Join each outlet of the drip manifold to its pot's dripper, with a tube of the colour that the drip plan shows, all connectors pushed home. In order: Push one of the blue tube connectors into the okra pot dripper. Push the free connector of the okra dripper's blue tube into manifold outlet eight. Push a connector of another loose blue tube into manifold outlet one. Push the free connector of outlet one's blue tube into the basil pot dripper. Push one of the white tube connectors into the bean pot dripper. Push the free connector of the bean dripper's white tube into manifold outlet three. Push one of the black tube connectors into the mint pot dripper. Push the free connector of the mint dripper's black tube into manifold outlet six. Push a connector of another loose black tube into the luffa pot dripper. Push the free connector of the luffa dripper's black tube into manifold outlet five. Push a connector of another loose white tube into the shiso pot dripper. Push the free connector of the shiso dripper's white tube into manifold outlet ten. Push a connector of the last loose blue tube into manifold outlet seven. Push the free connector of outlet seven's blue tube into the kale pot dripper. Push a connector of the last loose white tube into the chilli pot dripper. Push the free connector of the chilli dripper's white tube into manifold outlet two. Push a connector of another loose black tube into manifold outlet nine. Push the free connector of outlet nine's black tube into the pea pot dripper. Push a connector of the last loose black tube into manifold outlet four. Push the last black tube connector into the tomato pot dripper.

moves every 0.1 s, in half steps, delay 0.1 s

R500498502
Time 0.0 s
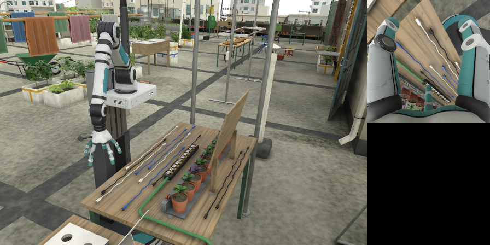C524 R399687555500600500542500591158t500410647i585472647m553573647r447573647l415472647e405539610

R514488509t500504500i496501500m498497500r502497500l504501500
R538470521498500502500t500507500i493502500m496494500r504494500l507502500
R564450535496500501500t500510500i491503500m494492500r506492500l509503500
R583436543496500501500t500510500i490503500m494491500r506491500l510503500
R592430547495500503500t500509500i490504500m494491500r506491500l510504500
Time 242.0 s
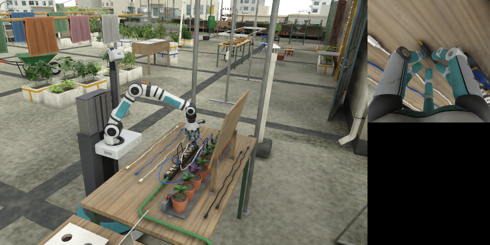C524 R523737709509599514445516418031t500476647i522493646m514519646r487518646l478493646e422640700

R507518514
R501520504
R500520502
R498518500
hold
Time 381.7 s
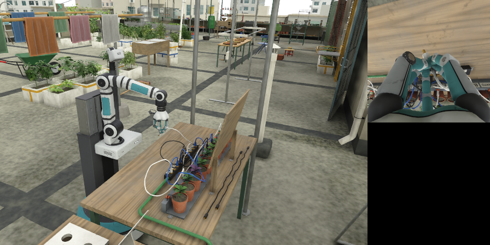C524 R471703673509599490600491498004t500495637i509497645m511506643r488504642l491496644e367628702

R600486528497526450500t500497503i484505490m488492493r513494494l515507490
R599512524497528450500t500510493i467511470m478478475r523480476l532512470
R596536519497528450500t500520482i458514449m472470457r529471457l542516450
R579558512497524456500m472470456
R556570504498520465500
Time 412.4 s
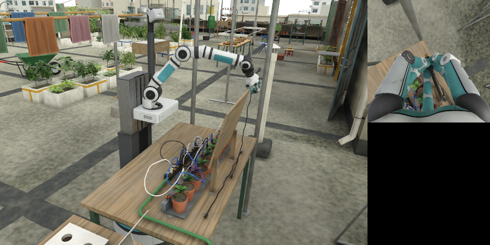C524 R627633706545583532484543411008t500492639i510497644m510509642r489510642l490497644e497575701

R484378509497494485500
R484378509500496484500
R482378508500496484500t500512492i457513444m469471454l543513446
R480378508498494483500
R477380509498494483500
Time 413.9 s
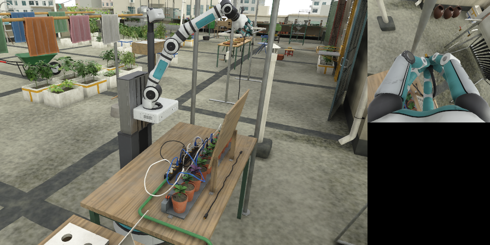C524 R605539719573558536516537408008t500492640i510497644m510509642r489510642l490497644e477564705

R458468515469478481500
R478488507457472480500t500523480i457514451m473468458r527468460l543514451
R486494507453470481500
R484492509453468481500
R480490508453468481500
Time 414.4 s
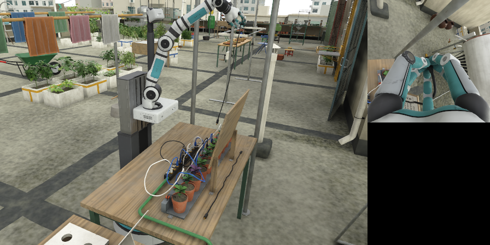C524 R596532723575556534538506408008t500493639i510497644m510509643r489509642l490497644e472563706

R479492510455468482500
R481492510455468482500
R483492511453468481500
R485492513453468481500
R485494513455468482500
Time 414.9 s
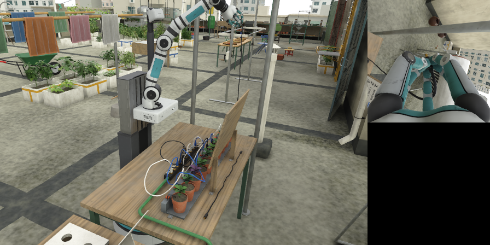C524 R592530726575557532560461430008t500493639i510497644m510509643r489509643l490497644e469562707

R485492513455468482500
R487492513453468481500
R490494516453466481500
R492496517454466484500
R494496517454468484500
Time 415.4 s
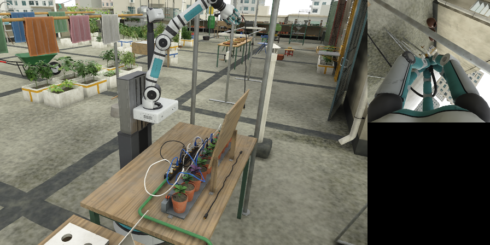C524 R590529730576558530565428475008t500493639i510497644m510509643r489509643l490497644e467561708

R494496517454468484500
R494496517455466482500
R496496518455466482500
R498498516454466484500
R500498516454466484500
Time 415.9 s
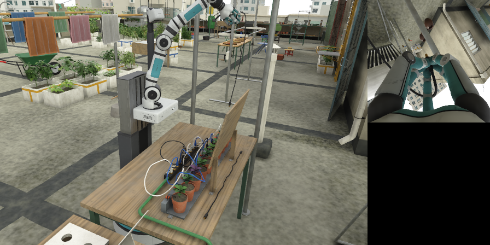C524 R589528735576558529552419527008t500493639i510497644m510509643r489509643l490497644e468562710

R500498516454466484500
R500496516454466484500
R500498516454466484500
R500498516454468484500
R500498516455468482500
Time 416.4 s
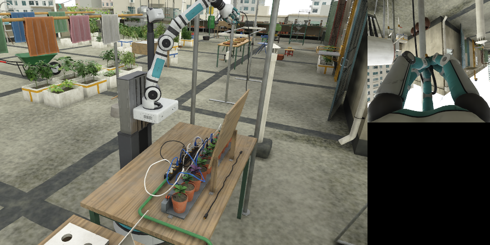C524 R591529740576559528524435572008t500493639i510497644m510509643r489509643l490497644e471562711

R500498516454466484500
R500498516454466484500
R499498512466476488500
R497498503485490495500
hold
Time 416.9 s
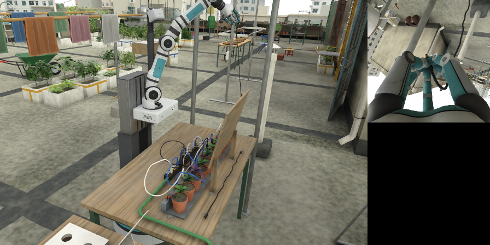C524 R592529745576559526492468594008t500493639i510497644m510509643r489509643l490497644e473563713

hold
hold
hold
hold
R497500497
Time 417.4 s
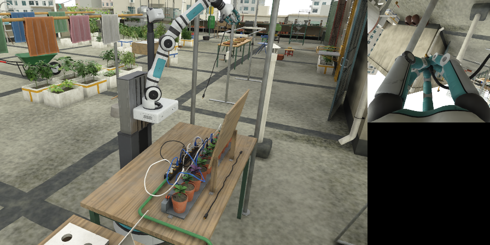C524 R592529745576559526491469595008t500493639i510497644m510509643r489509643l490497644e473563713

hold
hold
hold
R497498505481486494500
R499498514460470487500
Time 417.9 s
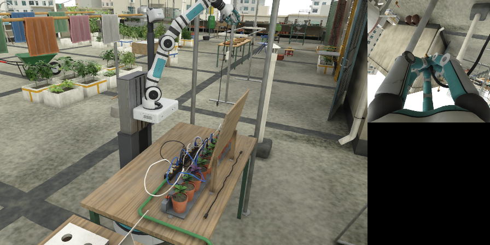C524 R592529745576559526491469595008t500493639i510497644m510509643r489509643l490497644e472563713

R500496518454466484500
R498496518454466484500
R496496518454466484500
R496496518456468486500
R495496513462474487500
